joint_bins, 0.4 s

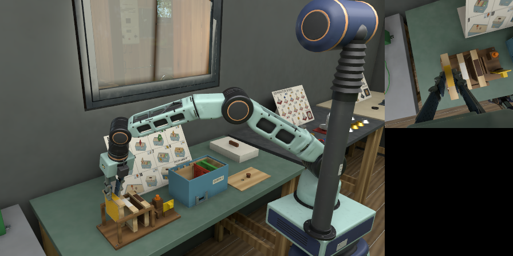R joints -64 52 -6 57 -13 59 58, 436 581 178, 34 5 -94, 15 -99 1, 21. Torso joints 404. Base. Camera -487 840 760, 79 -51 -34, -53 -85 1

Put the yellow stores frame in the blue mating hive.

133 106 129 131 129 144 118 20 128 128 128 128
